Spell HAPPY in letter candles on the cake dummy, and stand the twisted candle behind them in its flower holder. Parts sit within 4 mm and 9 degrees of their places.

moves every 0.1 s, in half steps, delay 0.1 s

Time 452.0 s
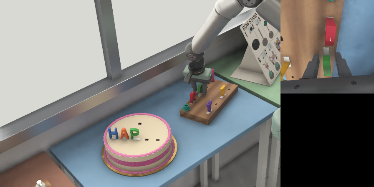C534 R540765632510598519411500546034e580638586

R500500500500500500476
hold
hold
hold
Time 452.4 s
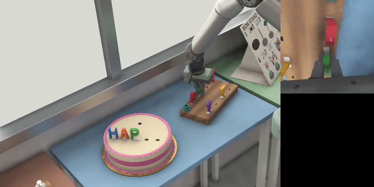C534 R541765632510598519411500546012e580638586

hold
R500500500500500500497
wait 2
R500476500
R498450499
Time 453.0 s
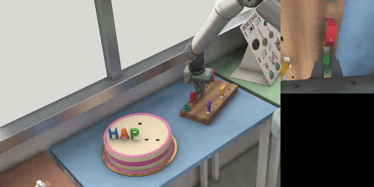C534 R541765632510598519411500546012e580638586

R497428496500498500500
R493418492500494500500
R481418476500480500500
R467424456500466500500
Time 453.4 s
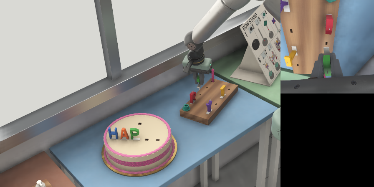C534 R540751631509598519410500544012e588630583

R451440438498452499500
R443458427498440499500
R439476423500436500500
R437488418500436500500
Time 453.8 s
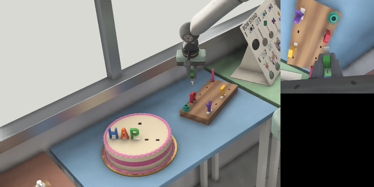C534 R530737618502598520400500509012e594624578

R435496417500434500500
R435498417500434500500
R436500415500434500500
R436500415500436500500
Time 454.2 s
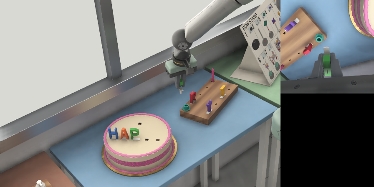C534 R516735600492598519409500459012e593625575

R438500416500436500500
R438500416500434500500
R438500416497434501500e470526509
R439502414497438501500e466530509
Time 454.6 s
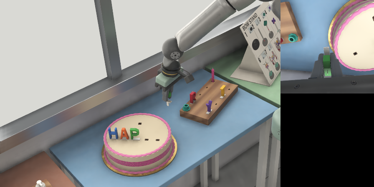C534 R501735580484598513441501419012e587629573

R441504415500448500500e461536498
R441508415500460500500
R444516421499476502500
R451522434499488502500
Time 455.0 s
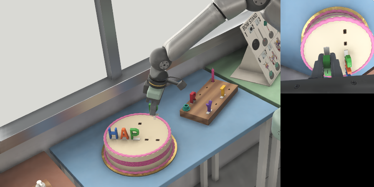C534 R488736561480598505478500403012e578638573

R467524456
R485524481
R496514495
hold
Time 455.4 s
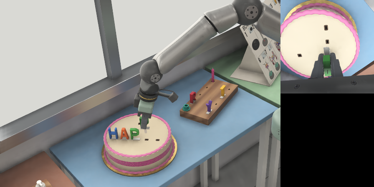C534 R480741551480598503483500401012e572645568

hold
hold
R503510499
R503522499
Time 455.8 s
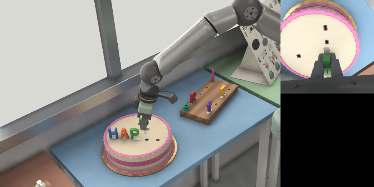C534 R480742551479598503483500402012e572646568

R500526500
R500524500
R501520498
R501518498
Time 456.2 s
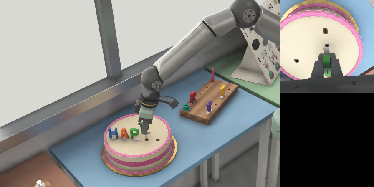C534 R480747551480598503483500402012e570647568

R500520500
R500522500
R500522500
R500518500
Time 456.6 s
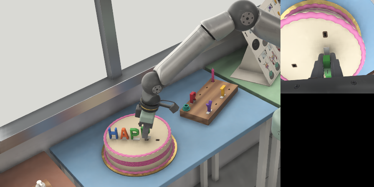C534 R481752551480598503483500402012e569649568

R500510500
hold
hold
R500500500500500500522
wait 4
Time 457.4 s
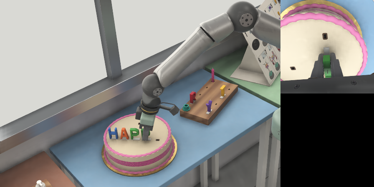C534 R480754551479598503483500402012e568651567

hold
hold
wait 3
R500482500
R501458503500502500500
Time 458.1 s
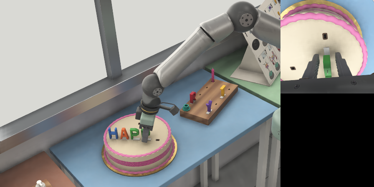C534 R480754551479598503483500402034e568651567

R506430505500510500500
R514416512500522500500
R532434526500540500500
R553464541500558500500
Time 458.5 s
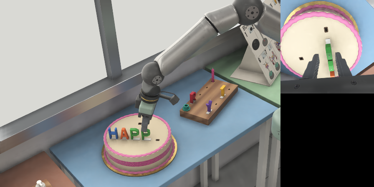C534 R482740552480598505474500403034e573643567

R569492554501574498500
R579510561501584498500
R583520566500586500500
R586520565500588500500
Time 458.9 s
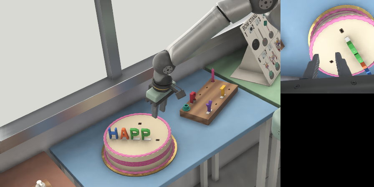C534 R497737563486598515428500431034e582634564

R587520563500588500500
R585520562500588500500
R585520562501588498500
R583520561501586498500
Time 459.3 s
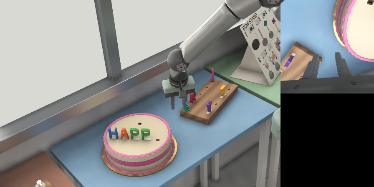C534 R516741578498598520400499492034e589628562

R584522560500580500500
R584522560500568500500
R577526556501544498500
R567528549501522498500
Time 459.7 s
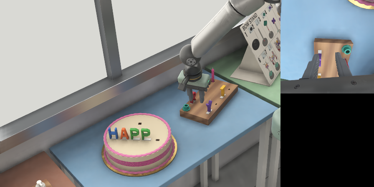C534 R535746592510598518414500551034e591626563

R548524534
R526518520
R510510507
R504504502500500500500
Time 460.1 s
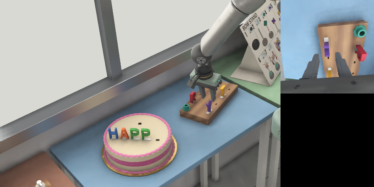C534 R546751599512598517419500559034e592625566

R500500500
hold
hold
hold
R500524500
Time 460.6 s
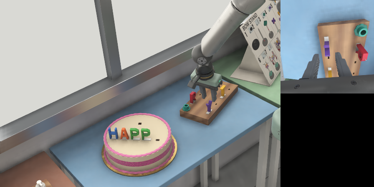C534 R546752600512598517419500559034e592625567

R498546499
R498554499
R500548500
R500534500
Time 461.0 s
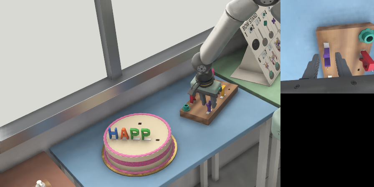C534 R546761600513598517419500559034e587630567

R500520500
hold
R500502500
R500500500500500500476
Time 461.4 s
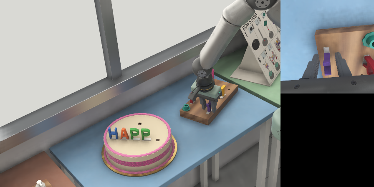C534 R546765600512598517419500559034e583633567

hold
hold
hold
hold
R500500500500500500497
R500500500500500500507
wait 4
R500476500
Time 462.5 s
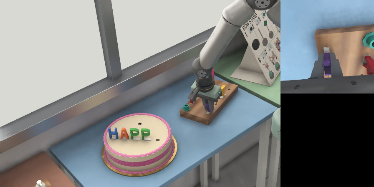C534 R546765600513598517419500559012e583633567

R498452499
R496440495500498500500
R486440488500492500500
R465446468500468500500
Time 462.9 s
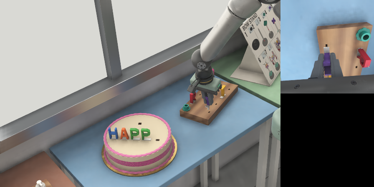C534 R545755599512598517418500558012e589628566

R443454450500444500500
R433464443500426500500
R433474443500414500500
R431480442500410500500
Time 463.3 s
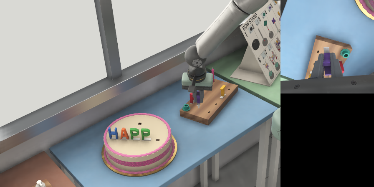C534 R532745588503598521401500514012e594624564

R432482440500410500500
R432484440500410500500
R431484437500410500500
R431486437498410499500
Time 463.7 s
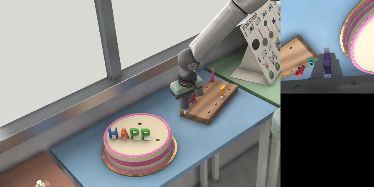C534 R517741574489598518416500446012e593625564

R433486438498412499500
R430488434500416500500
R430492432499426502500
R433500434499452502500
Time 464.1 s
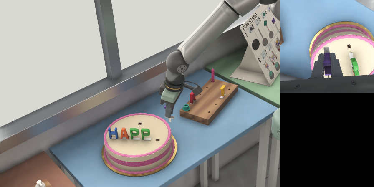C534 R502738560481598507466501406012e587629569

R441506444500478500500e457542496
R461516462500492500500e467534494
R481520484
R494514495
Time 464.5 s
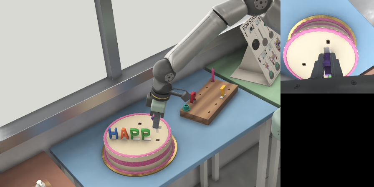C534 R491741549480598504482500402012e579637568

hold
hold
hold
R503510499
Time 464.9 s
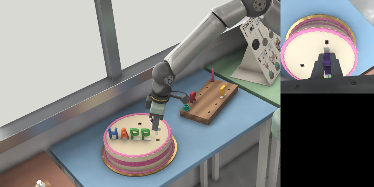C534 R490742549480598504482500402012e577639568

R503522499
R502526501
R500522500
R501518498
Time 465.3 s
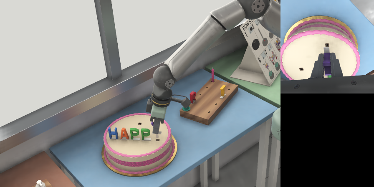C534 R491746549480598504482500402012e576640568

R501518498
R500520500
R500522500
R500522500
